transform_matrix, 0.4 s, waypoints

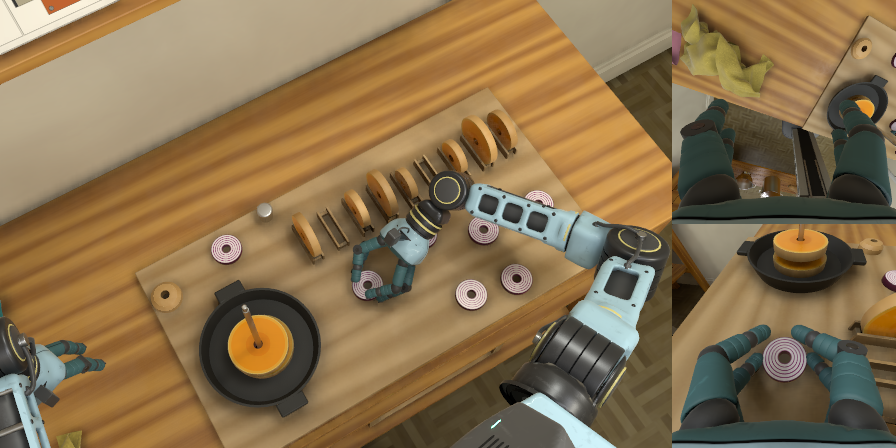R 411 -254 39, 16 83 -53, 98 -19 0, 20, tips 19 -21 129, 19 15 127, -19 33 131, -19 -32 131. L 596 203 293, 0 0 -100, 0 -100 0, 112, tips 19 66 131, 19 -66 131, -19 -66 131, -19 66 131. Base. Camera 145 127 1408, 25 -29 -92, -78 -62 -2
right matrix: 0.103 0.981 0.163 0.411 0.524 -0.193 0.829 -0.254 0.845 0.000 -0.534 0.039; gripper: 0.020; thumb: 0.019 -0.021 0.129; index: 0.019 0.015 0.127; middle: -0.019 0.033 0.131; ring: -0.019 -0.032 0.131
left matrix: 1.000 0.002 -0.003 0.596 0.002 -1.000 0.001 0.203 -0.003 -0.001 -1.000 0.293; gripper: 0.112; thumb: 0.019 0.066 0.131; index: 0.019 -0.066 0.131; middle: -0.019 -0.066 0.131; ring: -0.019 0.066 0.131
base: 0.000 0.000 0.000

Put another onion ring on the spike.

right matrix: 0.105 0.981 0.161 0.411 0.524 -0.193 0.830 -0.254 0.845 -0.003 -0.534 0.057; gripper: 0.044; thumb: 0.019 -0.030 0.131; index: 0.019 0.030 0.131; middle: -0.019 0.027 0.131; ring: -0.019 -0.029 0.131
left matrix: 1.000 0.002 -0.002 0.596 0.002 -1.000 0.000 0.203 -0.002 0.000 -1.000 0.293
